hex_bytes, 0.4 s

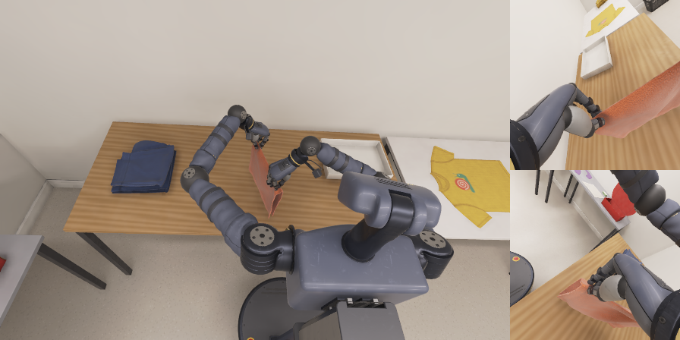R 148 878 575, -2 100 0, -93 -2 -36, 0, tips 14 37 126, 21 52 126, 3 53 125, -13 48 122, -28 49 109. L 81 879 794, 0 100 1, -95 0 -33, 3, tips 18 -32 124, 21 -50 126, 8 -49 125, -13 -47 121, -28 -49 109. Base. Camera 1152, 5 80 60, 100 -7 0

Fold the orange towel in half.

80A80B7FC800800800FF08008008008008008008008008008008008008008008008027FF7FB803801808FFF800800800800800800800800800800800800800800800800800800
